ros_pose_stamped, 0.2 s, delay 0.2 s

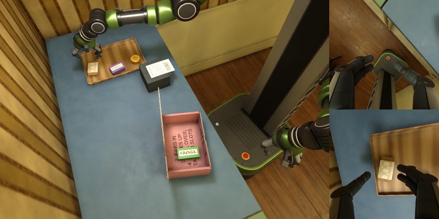R 691 -565 90, 4 -25 -97, -97 23 -10, 58, tips 0 -39 146, 12 37 147, -12 37 147. L 361 276 134, -4 8 -100, 46 -88 -9, 46, tips 0 32 145, 12 -31 147, -12 -31 147. Base. Camera 814 317 921, -26 -45 -86, -83 55 -3
right_pose: {position: {x: 0.6908, y: -0.5646, z: 0.0902}, orientation: {x: 0.612, y: -0.780, z: 0.111, w: 0.063}}
right_gripper: {position: 0.0584}
right_thumb: {thumb_x: 0.0000, thumb_y: -0.0386, thumb_z: 0.1459}
right_index: {index_x: 0.0115, index_y: 0.0368, index_z: 0.1466}
right_middle: {middle_x: -0.0115, middle_y: 0.0370, middle_z: 0.1467}
left_pose: {position: {x: 0.3607, y: 0.2764, z: 0.1338}, orientation: {x: -0.970, y: -0.240, z: 0.009, w: 0.042}}
left_gripper: {position: 0.0457}
left_thumb: {thumb_x: 0.0000, thumb_y: 0.0319, thumb_z: 0.1455}
left_index: {index_x: 0.0115, index_y: -0.0310, index_z: 0.1472}
left_middle: {middle_x: -0.0115, middle_y: -0.0306, middle_z: 0.1470}
base: {forward: 0.0000, left: 0.0000, turn_left: 0.000}

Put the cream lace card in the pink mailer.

right_pose: {position: {x: 0.6918, y: -0.5639, z: 0.0833}, orientation: {x: 0.612, y: -0.780, z: 0.115, w: 0.062}}
right_gripper: {position: 0.0587}
right_thumb: {thumb_x: 0.0000, thumb_y: -0.0391, thumb_z: 0.1454}
right_index: {index_x: 0.0115, index_y: 0.0367, index_z: 0.1466}
left_pose: {position: {x: 0.3605, y: 0.2765, z: 0.1338}, orientation: {x: -0.970, y: -0.240, z: 0.009, w: 0.041}}
left_thumb: {thumb_x: 0.0000, thumb_y: 0.0322, thumb_z: 0.1458}
left_index: {index_x: 0.0115, index_y: -0.0309, index_z: 0.1472}
left_middle: {middle_x: -0.0115, middle_y: -0.0305, middle_z: 0.1470}
base: {forward: 0.0000, left: 0.0001, turn_left: 0.000}
